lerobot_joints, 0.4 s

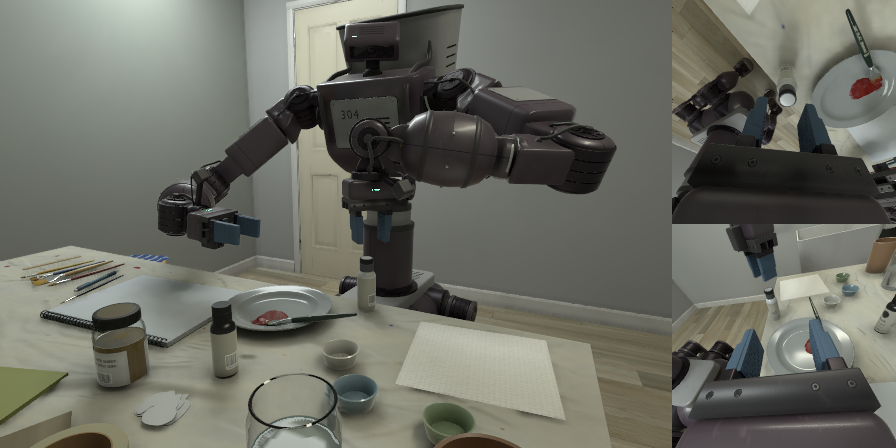R joints 51 40 -42 86 -45 57 -88, 619 -37 146, -17 98 -11, 99 17 1, 58. L joints 57 58 -46 122 69 -98 -64, 530 197 147, 1 1 -100, 74 -67 0, 40. Torso joints 185. Camera 1169 529 318, -83 -53 -20, -54 84 -1
{"right_j1.pos": 51.3, "right_j2.pos": 39.7, "right_j3.pos": -41.9, "right_j4.pos": 85.8, "right_j5.pos": -45.0, "right_j6.pos": 57.4, "right_j7.pos": -87.9, "right_grip.pos": 62, "left_j1.pos": 56.9, "left_j2.pos": 58.1, "left_j3.pos": -45.7, "left_j4.pos": 122.1, "left_j5.pos": 69.3, "left_j6.pos": -98.5, "left_j7.pos": -64.3, "left_grip.pos": 43, "t1.pos": 185.2}

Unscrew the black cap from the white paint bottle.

{"right_j1.pos": 51.3, "right_j2.pos": 39.7, "right_j3.pos": -41.9, "right_j4.pos": 85.9, "right_j5.pos": -45.1, "right_j6.pos": 57.4, "right_j7.pos": -87.8, "right_grip.pos": 62, "left_j1.pos": 55.8, "left_j2.pos": 56.6, "left_j3.pos": -47.9, "left_j4.pos": 120.5, "left_j5.pos": 66.2, "left_j6.pos": -96.5, "left_j7.pos": -66.6, "left_grip.pos": 0, "t1.pos": 185.0}
